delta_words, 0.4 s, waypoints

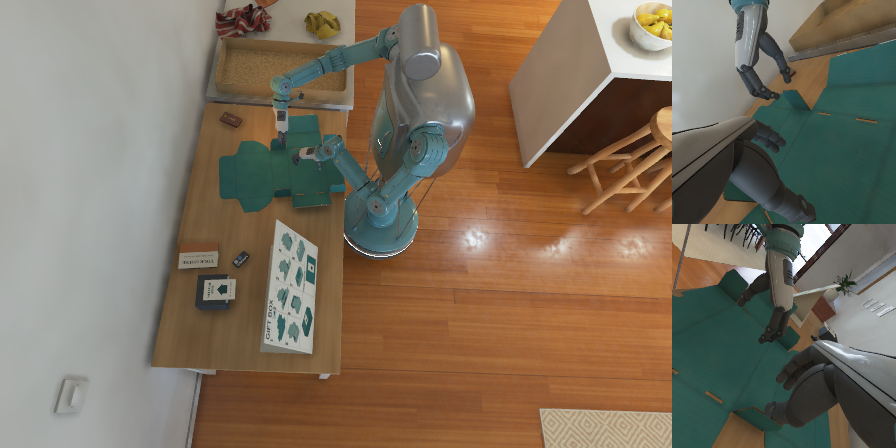R -143 1430 1042, -9 100 -2, 1 -2 -100, 30, tips 15 24 125, 21 70 126, 4 69 125. L -27 1466 930, 0 100 0, 96 0 -28, 86, tips 15 4 125, 21 -98 126, 4 -97 125. Base. Camera 1544, 6 91 41, 100 -6 0

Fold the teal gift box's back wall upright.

R left 9 down 8 away 2 tipaway 0 open 1t500500500i500500500m500500500 L left 8 down 42 away 14 tipaway 0 open 1t500501500i500500500m500500500
